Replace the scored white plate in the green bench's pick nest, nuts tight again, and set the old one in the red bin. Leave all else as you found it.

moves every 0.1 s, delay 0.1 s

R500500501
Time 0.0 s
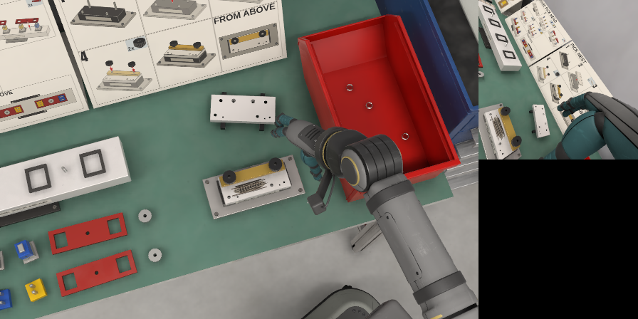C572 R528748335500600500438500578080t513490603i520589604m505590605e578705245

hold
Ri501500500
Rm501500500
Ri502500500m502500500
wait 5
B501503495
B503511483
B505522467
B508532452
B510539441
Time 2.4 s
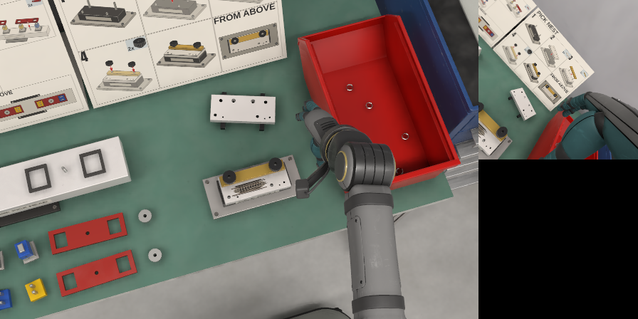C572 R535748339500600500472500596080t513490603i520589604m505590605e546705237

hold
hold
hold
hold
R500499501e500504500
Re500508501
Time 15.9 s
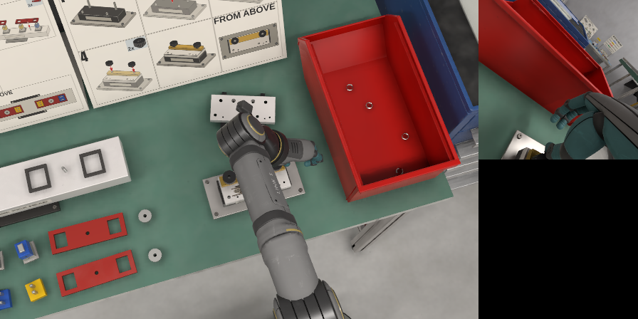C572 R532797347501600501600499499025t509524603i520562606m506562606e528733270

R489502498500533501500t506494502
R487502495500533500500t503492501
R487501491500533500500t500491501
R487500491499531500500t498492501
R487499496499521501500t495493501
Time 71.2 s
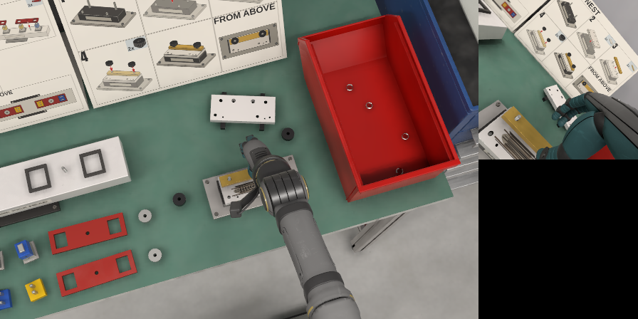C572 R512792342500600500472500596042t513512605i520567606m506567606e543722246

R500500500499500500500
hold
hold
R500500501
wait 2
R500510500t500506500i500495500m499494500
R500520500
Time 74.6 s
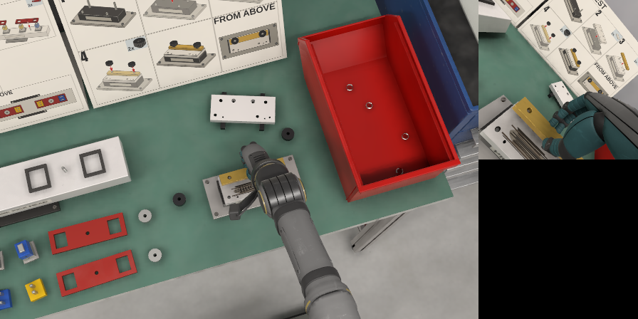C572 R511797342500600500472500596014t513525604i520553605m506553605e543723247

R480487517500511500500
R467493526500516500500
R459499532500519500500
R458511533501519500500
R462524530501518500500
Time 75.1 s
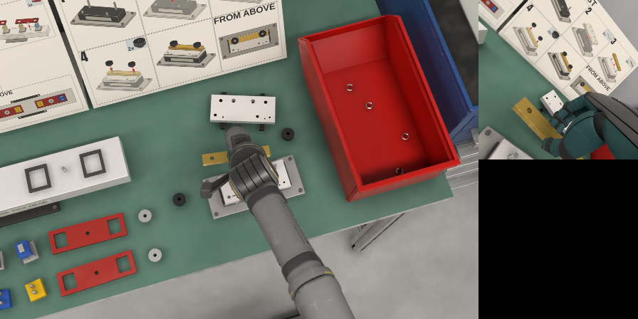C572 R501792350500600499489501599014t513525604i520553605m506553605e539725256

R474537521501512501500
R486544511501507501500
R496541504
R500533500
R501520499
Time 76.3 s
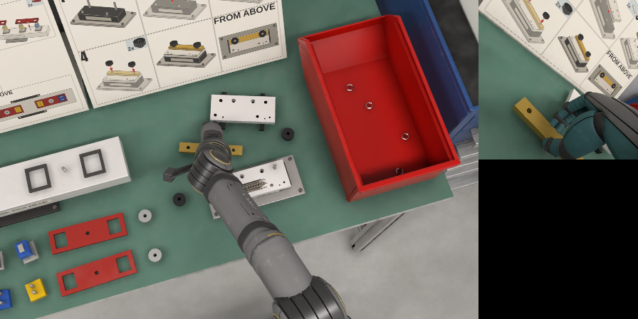C572 R491812358500600500507500600014t513525604i520553605m506553605e529733270

R501493500t500499500i499502500m500502500
R500480500t500499500i500503500m500502500
R502466499500499500500t500498500i500503500m500503500
R507454494500496500500t500492500i500508500m500509500
R515451487500493500500t500487500i500513500m500513500
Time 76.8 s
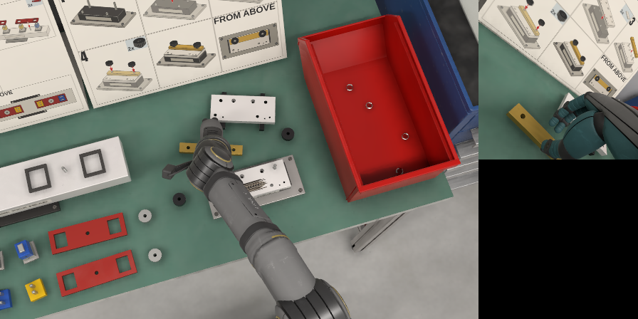C572 R491806358500600500506500600020t513523605i520556605m506555606e530731269

R527462476500488500500t500483500i500517500m500517500
R537478467500484499500t500482500i500519500m499518500
R543492462499482499500t500483500i500516500m499516500
R542500463499482500500m499511499
R534509471499485500500
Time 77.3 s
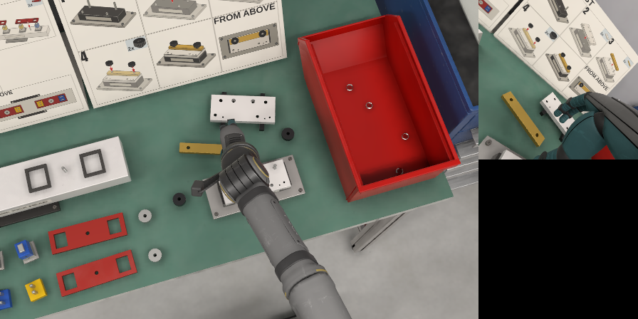C572 R503792347500600501488499599064t512501605i520579606m506578606e540724253

R524514480500489500500
R513513490
R506507496
hold
hold
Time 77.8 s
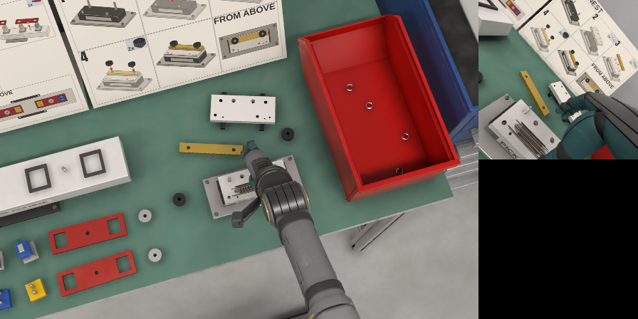C572 R512795339500600501473499596075t512495605i520583606m505583605e543722243

hold
hold
hold
R500501500
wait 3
R500509500t500502500i500498500m500497500
R500518500t500504500i500496500m500495500
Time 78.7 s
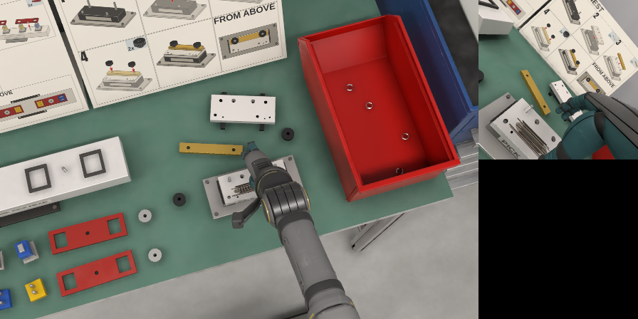C572 R512796338500600500473500596075t512495605i520583606m505583605e543722243

R500522500m500495500
R500519501t500503499i500497499m500495500
R500512500t500503499i500497499m500495500
Rt500504500i500496500m500495500
Rt500506500i500494500m500495500
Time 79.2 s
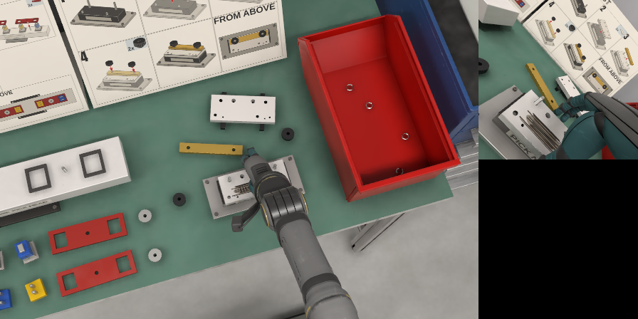C572 R512804338500600500473500596064t513500604i520578605m505577605e543722246

R501500501t500506500i500494500m500495500
Rt500505500i500495500m500495500
Rt500505500i500498500m501500500
Rt500505500i500497500m500498500
Rt501517499i499491500m500492499
Rt502528496i499485499m499486498
Rt502531494i499484498m500485497
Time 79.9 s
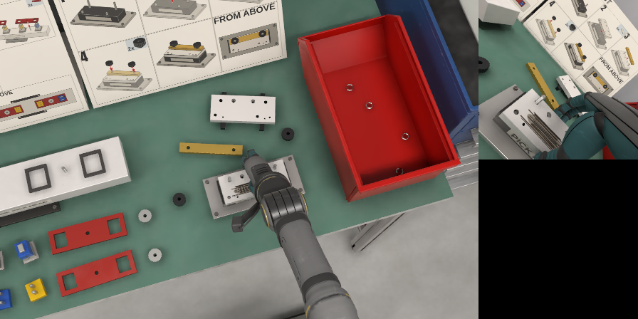C572 R512804338500600500473500596051t513508605i520571605m505571605e543722247

Rt502531493i499483498m500484496
Rt502531493
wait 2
R500499500
R500497501
R500493501
R500488501
R501483500
R501480500
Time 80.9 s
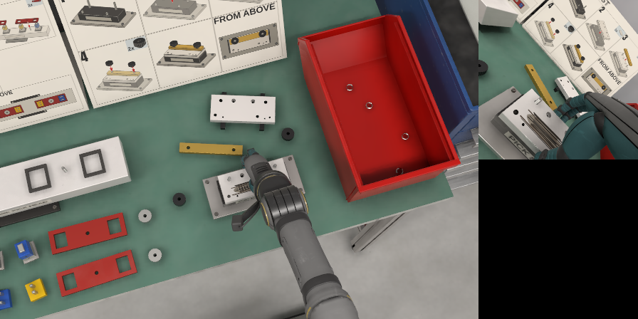C572 R512801338500600500473500596050t513508605i520571605m506571605e543722246

R501477500
R500473501500499500500
R500466501500495500500
R501460501500490500500
R509453505500486500500
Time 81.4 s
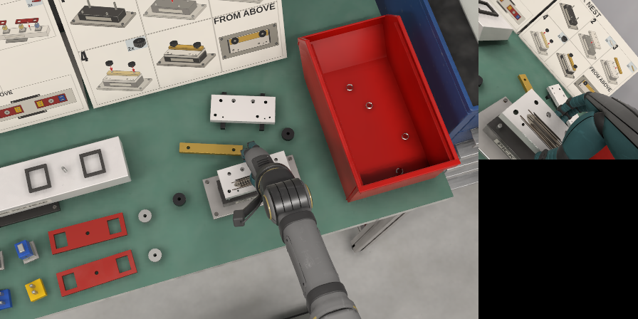C572 R512790338500600500470500595050t513508605i520571605m506571605e544722242

R519452512500485500500
R535464523500488500500
R548480531500492500500
R557493537
R560498538501498500500
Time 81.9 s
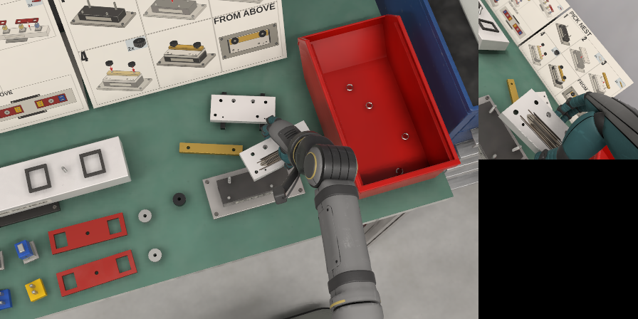C572 R525774347500600500453500588050t513508605i520570605m506571605e545722245

R560500538
R560500538501499500500
R560500538500499500500
R560501538500498500500
R559505537
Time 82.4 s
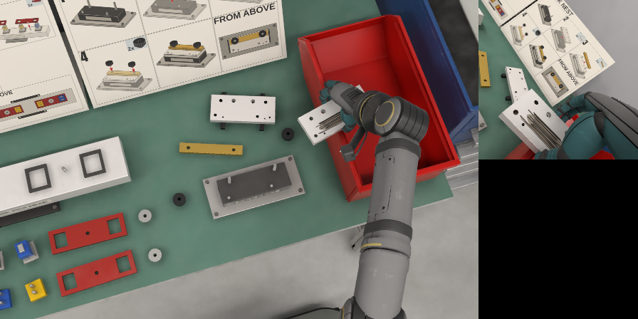C572 R552774363500600500451499587050t513508605i520570605m506571605e549727264

R555513535501499500500
R541531526
R525549516
R511560507
R503562502
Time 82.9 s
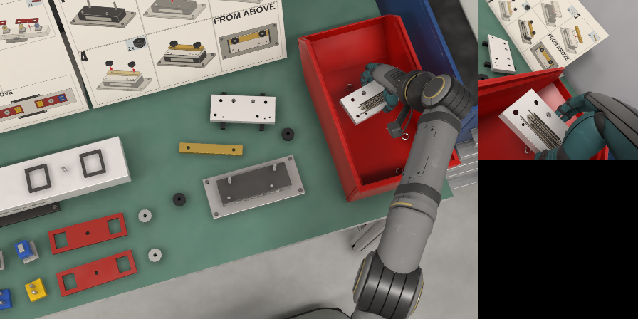C572 R571787375499600501450499586050t513508605i520570605m506571605e558739281

R501555500
R499544500
R499527500
hold
R500502499
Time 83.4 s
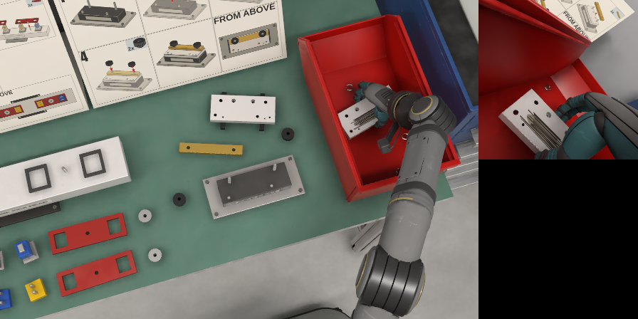C572 R571808376500600501450499587050t513508605i520570605m506571605e560742283

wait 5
R500498500
hold
hold
hold
hold
R500501500
R500504500
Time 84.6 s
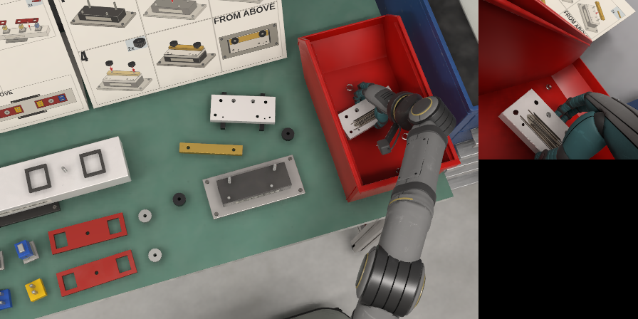C572 R571807376500600501450499587050t513508605i520570605m506571605e560742283

R500506500t503531493m499484497
R500506500
R499505500
R499505500
R500505500
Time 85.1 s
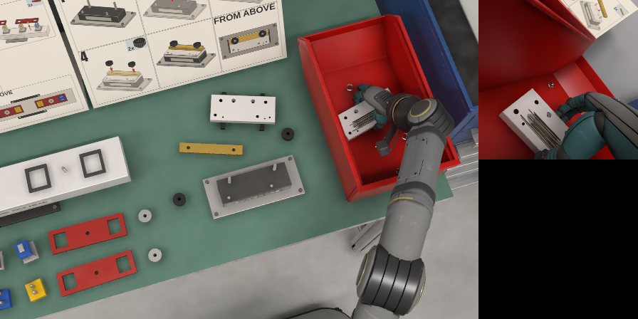C572 R571810376500600501450499587050t514508605i520570605m505570605e560743284

R500506500
R500499500
hold
hold
hold
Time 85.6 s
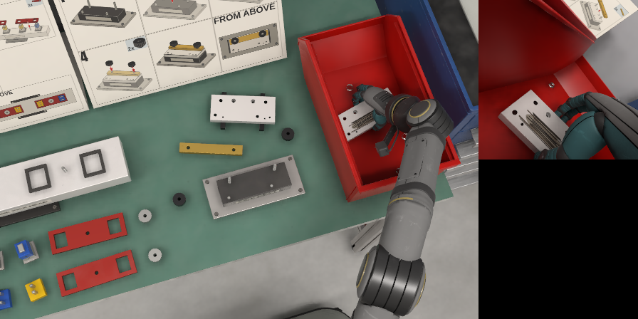C572 R571810376500600501450499587050t514508605i520570605m505570605e560743284

hold
hold
Rt501516499i500492500m500492499
R500499500t499500500i500499500m500499500
R500497500t500499500i500501500m500501500
R500493500t500499500i500502500m500502500
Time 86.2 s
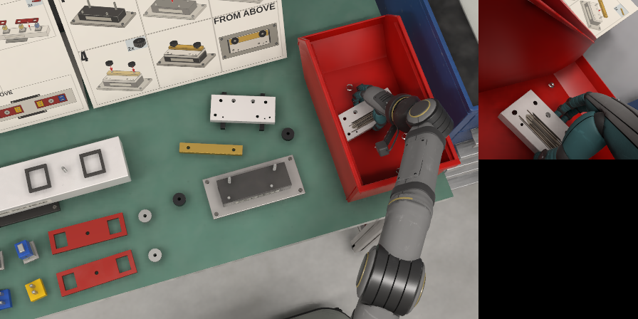C572 R571810376500600501450499587051t514507605i520571605m505571605e560743284

R500478500t500499500i500503500m500502500
R500462500t500498500i500503500m500503500
R500445500500501500500t500492500i500508500m500508500
R499434500500502500500t500490500i500511500m500512500
R491432500500504500500t499492500i500508500m500508500
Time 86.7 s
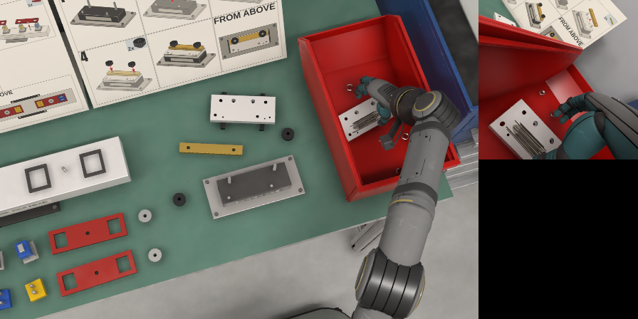C572 R571798376500600501450499587059t514503605i520575605m505575605e559740282

R479437500500506500500
R460456501499510500500
R444476502499513500500t500501500
R433491503499515500500
R430497503500516500500
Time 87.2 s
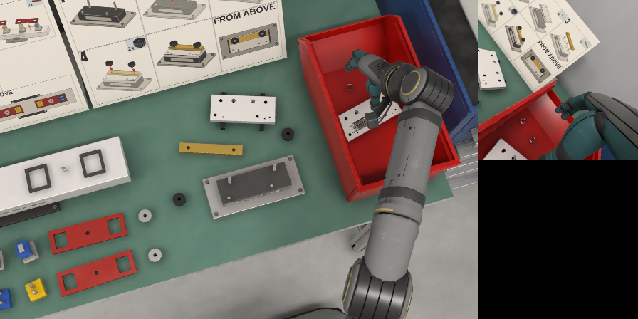C572 R559775376500600501461499592075t513495605i520583606m506583605e552736278

R429499503500516500500
R430500503500517500500
R430500502500517500500
R431502502500516500500
R436514502500515500500
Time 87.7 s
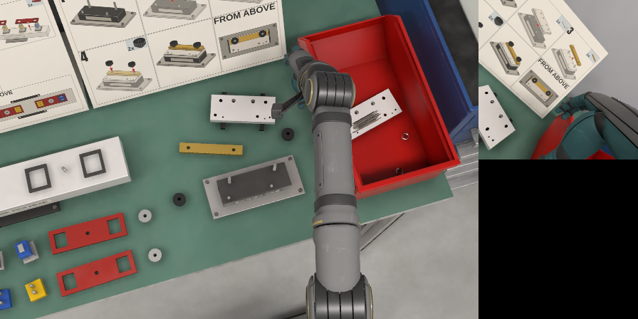C572 R528774377500600500485500599074t513496605i520583606m506583605e538733274

R445529503500513500500
R464547502500509500500
R483557501500505501500
R496556500
R501547500
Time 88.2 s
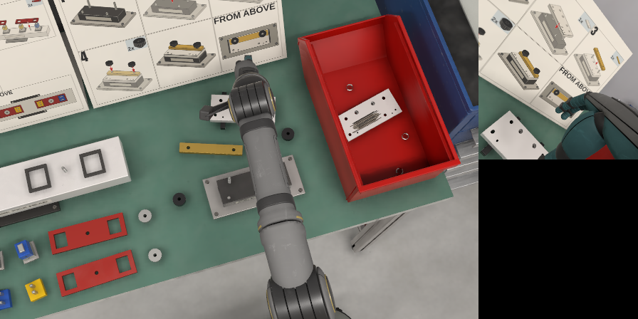C572 R507789378501600499502501600074t513496605i520583606m506583605e526737276

R501530500500501500500
hold
hold
hold
hold
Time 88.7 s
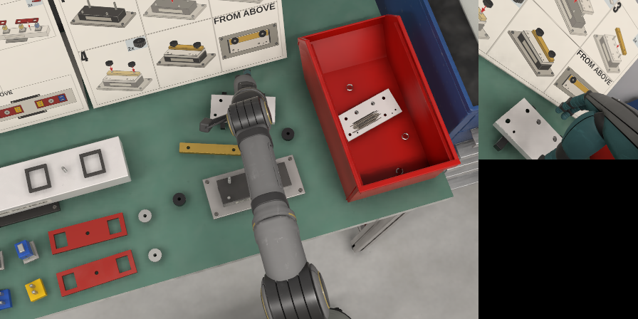C572 R507801378500600499504501600074t513496605i520583606m506583605e524739277

hold
R501509501t500502500i500498500m500498500
R502518501t500504500i500496500m500495500
R502523501i500496500
R502520500t500504500i500496500m500495500
R501512500t500504500i500496500m500495500
Ri500496500m500495500
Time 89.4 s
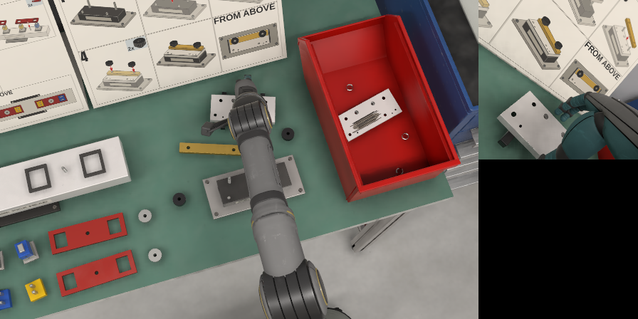C572 R507809378500600499504501600064t513500605i520578606m505577605e524740278

Rt500503500i500496500m500495500
Rt500503500i500496500m500495500
Rt500503500i500496500m500495500
Rt500503500i500496500m500500499
Rt500503500i500496500m500501500
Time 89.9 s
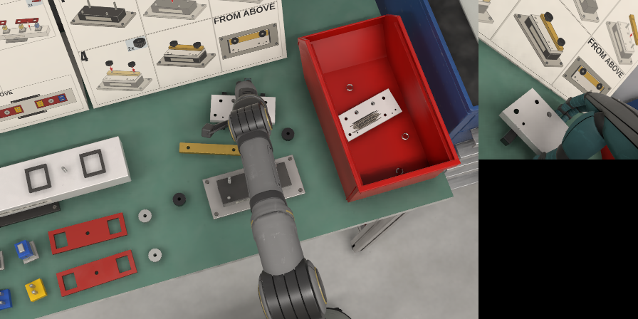C572 R507810378500600500504500600055t513504605i520573606m505572606e524741278

Rt500498500i500496500
Rt500509500i499496500m500494500
Rt501521498i499490499m500488498
Rt502532494i499486498m500484496
hold
Rt502531493i499484498m499484496
hold
